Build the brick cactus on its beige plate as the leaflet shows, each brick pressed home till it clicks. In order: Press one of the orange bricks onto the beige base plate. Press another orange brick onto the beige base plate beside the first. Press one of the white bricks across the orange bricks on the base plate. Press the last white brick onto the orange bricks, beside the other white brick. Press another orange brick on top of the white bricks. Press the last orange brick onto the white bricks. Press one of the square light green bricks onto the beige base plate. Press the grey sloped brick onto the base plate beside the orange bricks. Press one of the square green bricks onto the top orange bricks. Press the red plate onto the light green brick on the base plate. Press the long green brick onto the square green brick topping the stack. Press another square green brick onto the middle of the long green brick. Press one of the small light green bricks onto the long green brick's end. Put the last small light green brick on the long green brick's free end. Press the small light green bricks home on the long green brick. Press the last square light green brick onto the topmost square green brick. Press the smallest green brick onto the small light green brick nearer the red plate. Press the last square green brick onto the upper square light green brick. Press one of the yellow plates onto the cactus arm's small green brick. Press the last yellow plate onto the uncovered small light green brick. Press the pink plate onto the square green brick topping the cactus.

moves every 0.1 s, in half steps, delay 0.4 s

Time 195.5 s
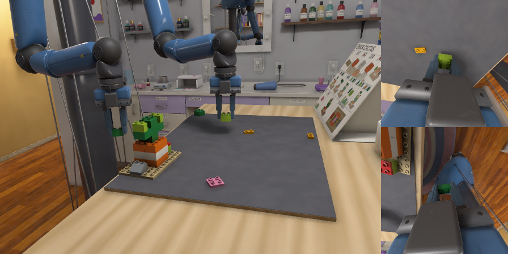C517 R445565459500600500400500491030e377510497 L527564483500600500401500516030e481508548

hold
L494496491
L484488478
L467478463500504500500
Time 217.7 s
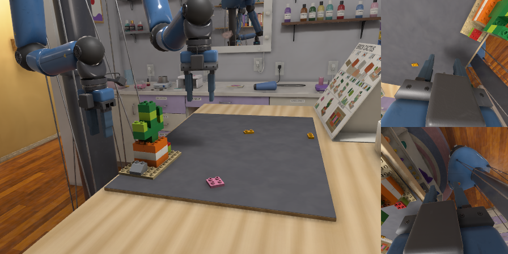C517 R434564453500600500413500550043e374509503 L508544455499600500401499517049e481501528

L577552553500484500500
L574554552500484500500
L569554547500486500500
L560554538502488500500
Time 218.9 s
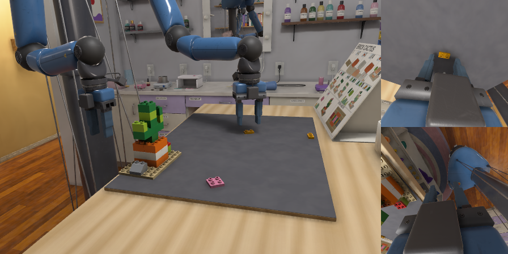C517 R434564453500600500413500550043e374509503 L545570482500600500401500489049e493503540

hold
hold
L504506497
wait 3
L504510497
L503518495
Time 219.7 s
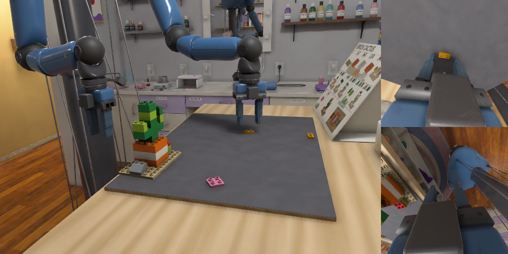C517 R434564454500600500413500550043e374509503 L545570482500600500401500489049e493502540

L502530498
L504536499
L504530499
L504520499
L502514500
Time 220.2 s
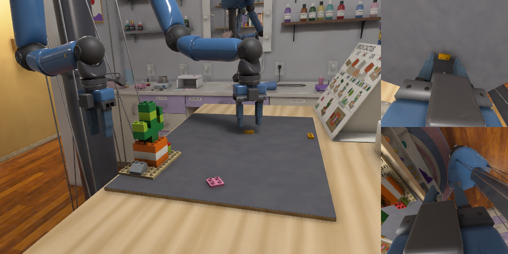C517 R434564454500600500413500550043e374509503 L545572481500600500401500489049e494502539

hold
L504506499
hold
hold
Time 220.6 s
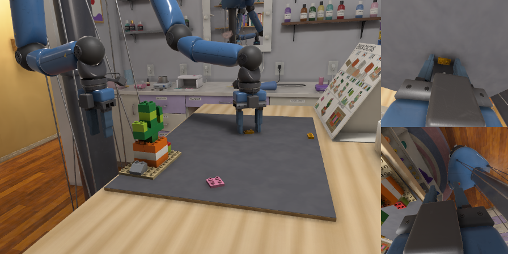C517 R434564453500600500413500550043e374509503 L545577481500600500401500489049e494502538

hold
L504504499500500500460
L502504500500500500460
L502504500500500500460
hold
L504506499500500500462
hold
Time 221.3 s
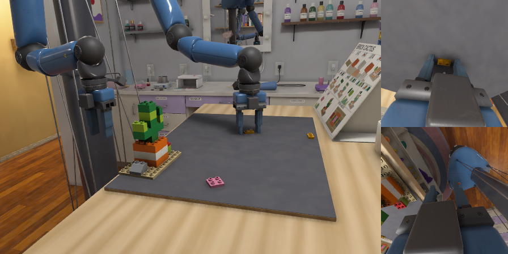C517 R434564453500600500413500550043e374509503 L545577481500600500401500489049e494502538

L499500496500502502500
L488492490
L472480479500504500500
L454470470500508500500
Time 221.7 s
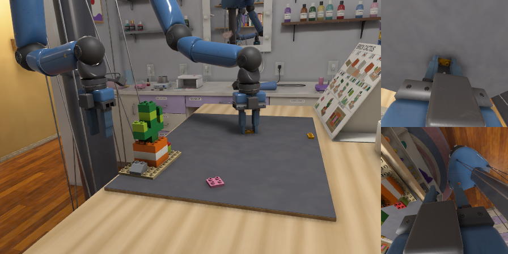C517 R434564454500600500413500550043e374509503 L545577481500600500401500489031e494502539

L442458462500512500500
L433454457500516502500
L431452453500516502500
L429450454500516502500
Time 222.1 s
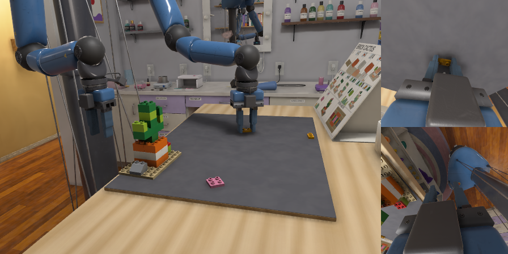C517 R434564454500600500413500550043e374509503 L540574478500600500400500492031e491503539

L429452456500516502500
L429452454500516500500
L428452452500516500500
L428452452498516502500
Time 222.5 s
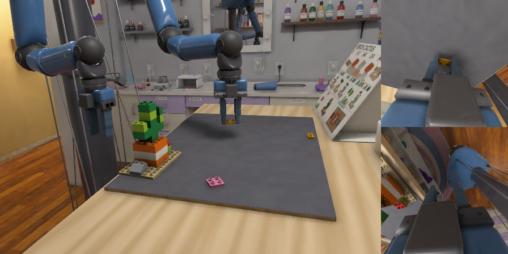C517 R434564454500600500413500550043e374509503 L525562468500600500400500503031e485504537

L429454454498518502500
L429456454500518502500
L426458452500516502500
L424460453500516500500
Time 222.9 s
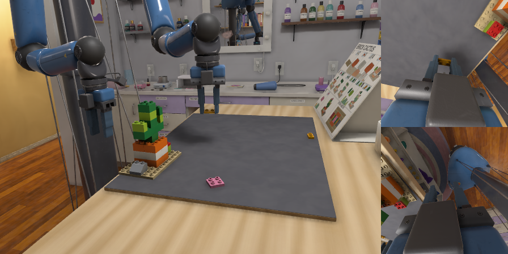C517 R434564454500600500413500550043e374509503 L508551458501600500401501516031e480503532

L429464454500516500500
L435472457500514502500
L449486466500510502500
L468496477500506500500
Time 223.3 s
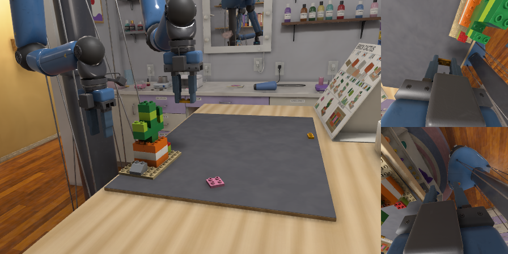C517 R434564454500600500413500550043e374509503 L491540448500600500404500529031e475499524

L484502489500504500500
L495504497
hold
hold
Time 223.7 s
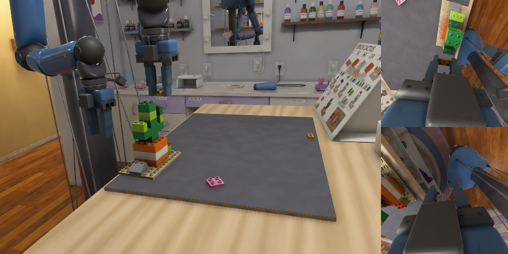C517 R434564453500600500413500550043e374509503 L478535439500600500407500538031e471495517

hold
hold
L504502501
hold
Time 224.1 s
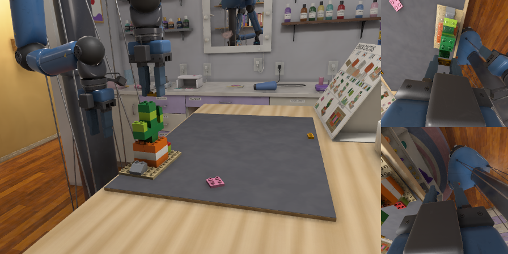C517 R434564454500600500413500550043e374509503 L476535438500600500408500539031e471495517

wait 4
L504508499498502500500
L502514498498504502500
L502522498
L504528499
L504524501
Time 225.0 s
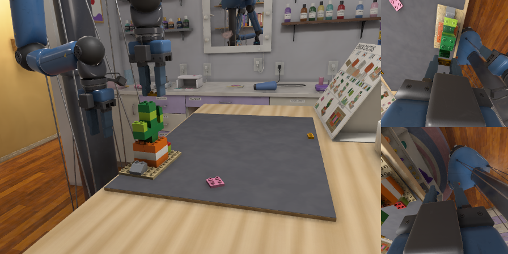C517 R434564454500600500413500550043e374509503 L476535438500600500408500539031e471495517

L504516501
hold
L502504500
hold
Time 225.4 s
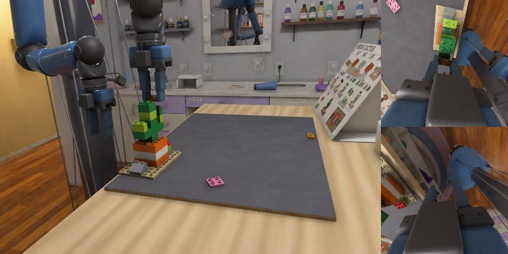C517 R434564454500600500413500550043e374509503 L476539438499600500408499540031e471496518

hold
hold
hold
hold
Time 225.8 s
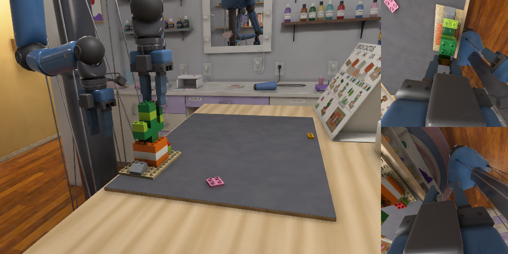C517 R434564454500600500413500550043e374509503 L476541438499600500408500540031e471496518

L504504501
L504506501
L504508499
L504508499
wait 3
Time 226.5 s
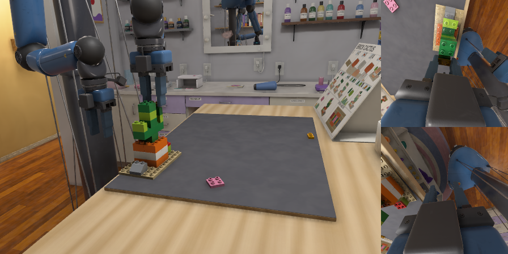C517 R434564454500600500413500550043e374509503 L476541438499600500408500540031e471496518

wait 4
L502506502
hold
hold
L504506499
hold
hold
hold
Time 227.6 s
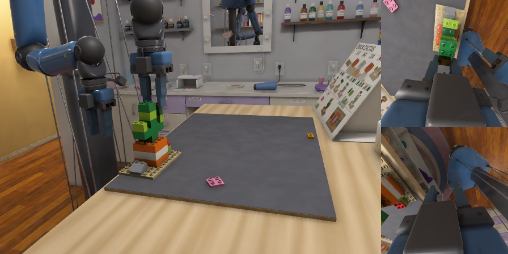C517 R434564454500600500413500550043e374509503 L476542438499600500408500540031e471496518

L504508499
L504510501
L504510501
L504512499
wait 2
L504506499500502500500
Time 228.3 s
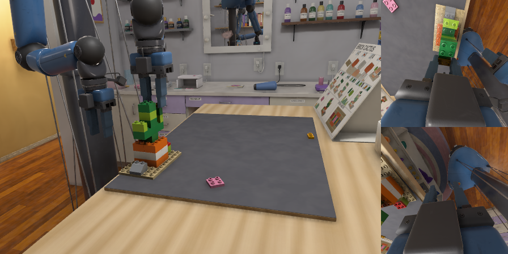C517 R434564454500600500413500550043e374509503 L476542438499600499408500540031e471496518

L504504499
L504504499500500500500
hold
hold
L504506499
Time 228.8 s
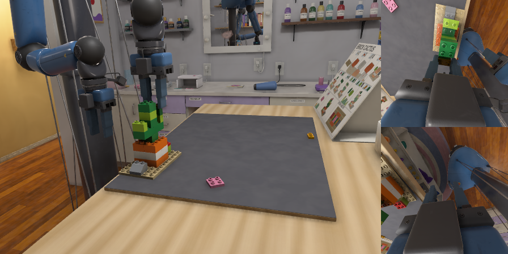C517 R434564454500600500413500550043e374509503 L476542438500600500409500541031e471496518

hold
L504508499
L504510499
hold
hold
L504508499
L504504499
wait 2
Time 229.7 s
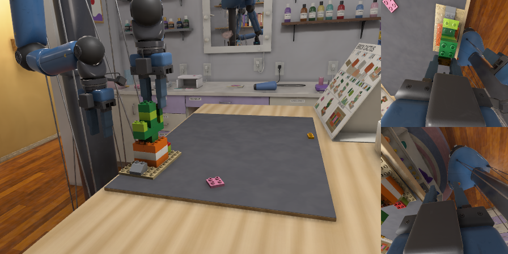C517 R434564454500600500413500550043e374509503 L476542438500600500409500540031e471496518

hold
L502504500500500500513
hold
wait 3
L504502501
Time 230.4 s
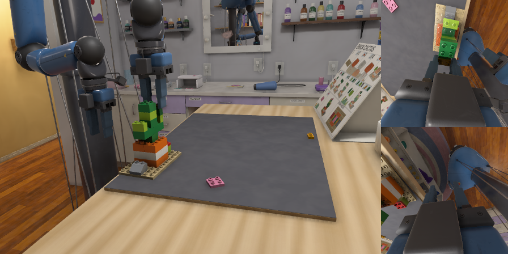C517 R434564454500600500413500550043e374509503 L476542438500600500409500540031e471496518

L504498501
L504488501
L504482501500498500500
L504482501500496500500
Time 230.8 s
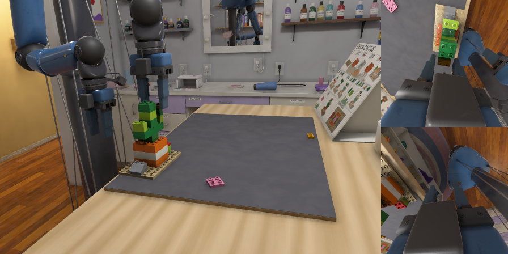C517 R434564453500600500413500550043e374509503 L476542438500600500409500540044e471496518

L504488501
hold
hold
L502502500
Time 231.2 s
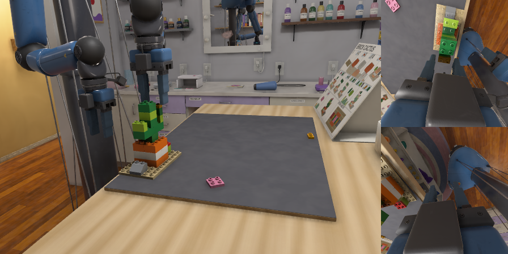C517 R434564454500600500413500550043e374509503 L476539438500600500408500539044e471496518

hold
hold
L504504499500500500468
hold
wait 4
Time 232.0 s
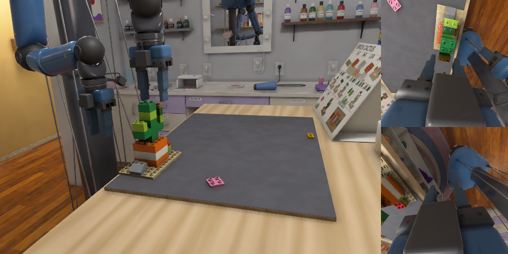C517 R434564454500600500413500550043e374509503 L476538438500600500408500539044e471496517

hold
hold
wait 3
L502506502
L502510502
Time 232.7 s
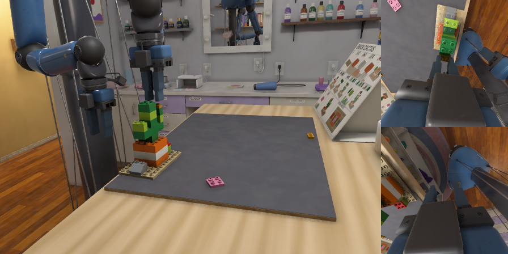C517 R434564454500600500413500550043e374509503 L476538438500600500408500539012e471496517

L504514499
L504514499
L504510501
L504508501
L504508501
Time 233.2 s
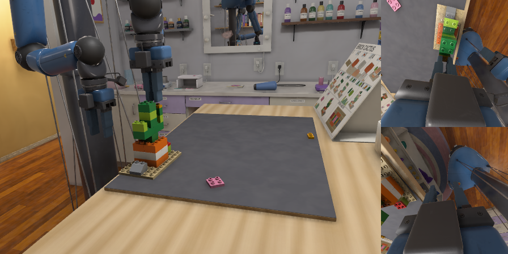C517 R434564454500600500413500550043e374509503 L476539438500600500408500539012e471496518

hold
L504506501
L504504501
L504500501
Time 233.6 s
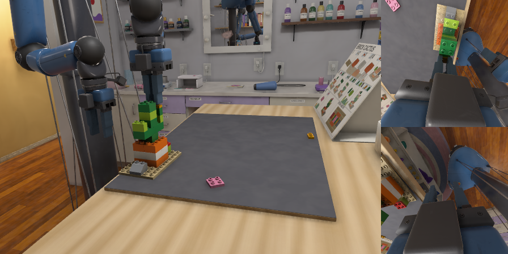C517 R434564454500600500413500550043e374509503 L476540438500600500408500539012e471496518

L504496501
L504492499
L502492500
hold
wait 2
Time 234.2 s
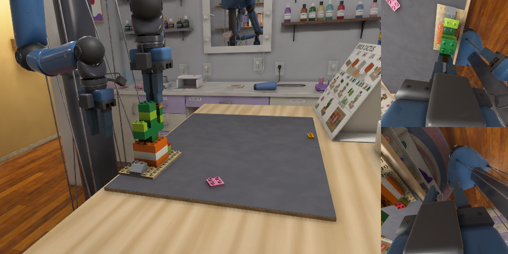C517 R434564453500600500413500550043e374509503 L476539438500600500408500539012e471496517

L516500509500498500538
L532496523500494500500
L551500538500484502500
L566506549500476502500
L577512557500468500500
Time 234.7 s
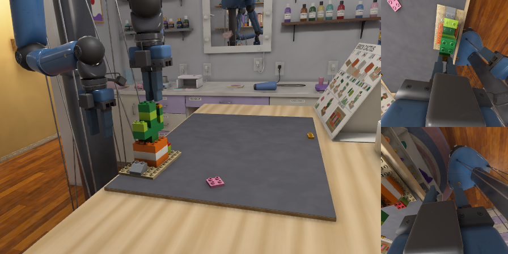C517 R434564453500600500413500550043e374509503 L476538438500600500408500539012e471496518

L582516561500464500500
L582522561502464500500
L584524560502464500500
L584524560500464500500
